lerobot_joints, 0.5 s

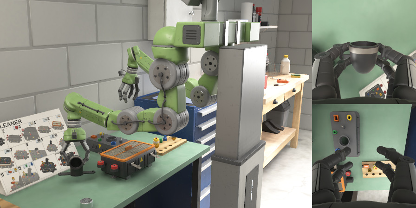R joints 7 21 75 22 132 134 -145, 643 -257 1060, 21 0 -98, -1 -100 0, 53, tips 18 -34 146, 18 35 147, -18 34 146, -18 -34 146. L joints 4 -3 71 34 117 140 -15, 513 261 887, -13 13 -98, 71 71 0, 46, tips 18 30 145, 18 -32 146, -18 -31 146, -18 31 146. Torso joints 717. Base. Camera -584 1255 1480, 55 -80 -23, -82 -57 1
{"right_j1.pos": 6.8, "right_j2.pos": 20.8, "right_j3.pos": 74.6, "right_j4.pos": 22.3, "right_j5.pos": 132.0, "right_j6.pos": 133.8, "right_j7.pos": -145.1, "right_grip.pos": 42, "right_thumb_x.pos": 18.4, "right_thumb_y.pos": -34.2, "right_thumb_z.pos": 146.4, "right_index_x.pos": 18.4, "right_index_y.pos": 34.5, "right_index_z.pos": 146.8, "right_middle_x.pos": -18.4, "right_middle_y.pos": 33.9, "right_middle_z.pos": 146.4, "right_ring_x.pos": -18.4, "right_ring_y.pos": -34.4, "right_ring_z.pos": 146.4, "left_j1.pos": 3.7, "left_j2.pos": -3.4, "left_j3.pos": 71.4, "left_j4.pos": 34.3, "left_j5.pos": 117.0, "left_j6.pos": 140.5, "left_j7.pos": -15.4, "left_grip.pos": 36, "left_thumb_x.pos": 18.5, "left_thumb_y.pos": 30.2, "left_thumb_z.pos": 145.5, "left_index_x.pos": 18.4, "left_index_y.pos": -31.6, "left_index_z.pos": 145.8, "left_middle_x.pos": -18.4, "left_middle_y.pos": -31.4, "left_middle_z.pos": 145.7, "left_ring_x.pos": -18.4, "left_ring_y.pos": 30.5, "left_ring_z.pos": 145.7, "t1.pos": 717.2, "forward.pos": 0.0, "left.pos": 0.0, "turn_left.pos": 0.0}

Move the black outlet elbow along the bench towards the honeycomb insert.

{"right_j1.pos": 6.7, "right_j2.pos": 20.6, "right_j3.pos": 73.0, "right_j4.pos": 24.3, "right_j5.pos": 131.9, "right_j6.pos": 133.9, "right_j7.pos": -145.1, "right_grip.pos": 42, "right_thumb_x.pos": 18.4, "right_thumb_y.pos": -34.4, "right_thumb_z.pos": 146.4, "right_index_x.pos": 18.4, "right_index_y.pos": 35.0, "right_index_z.pos": 146.8, "right_middle_x.pos": -18.4, "right_middle_y.pos": 33.6, "right_middle_z.pos": 146.3, "right_ring_x.pos": -18.4, "right_ring_y.pos": -35.2, "right_ring_z.pos": 146.5, "left_j1.pos": 8.3, "left_j2.pos": -16.6, "left_j3.pos": 78.1, "left_j4.pos": 39.6, "left_j5.pos": 118.7, "left_j6.pos": 134.8, "left_j7.pos": -25.8, "left_grip.pos": 24, "left_thumb_x.pos": 18.4, "left_thumb_y.pos": -9.1, "left_thumb_z.pos": 126.3, "left_index_x.pos": 18.4, "left_index_y.pos": 23.4, "left_index_z.pos": 114.1, "left_middle_x.pos": -18.4, "left_middle_y.pos": 22.6, "left_middle_z.pos": 114.2, "left_ring_x.pos": -18.4, "left_ring_y.pos": -23.0, "left_ring_z.pos": 114.3, "t1.pos": 722.0, "forward.pos": 0.0, "left.pos": -0.2, "turn_left.pos": 0.0}
